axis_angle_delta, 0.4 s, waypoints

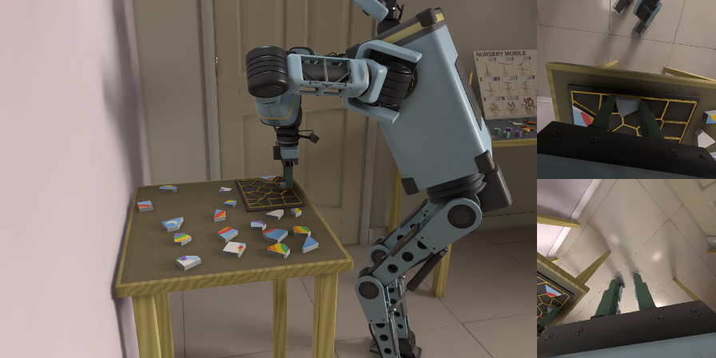R 477 -88 151, 0 1 -100, 0 -100 -1, 27. L 349 221 30, 0 0 -100, -47 88 0, 39. Base. Camera -124 1465 542, 37 -86 -35, -92 -39 -1

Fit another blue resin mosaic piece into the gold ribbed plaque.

left position: 0.0 0.0 -0.4; gripper: 5.4
base: 0.0 0.0 0.0
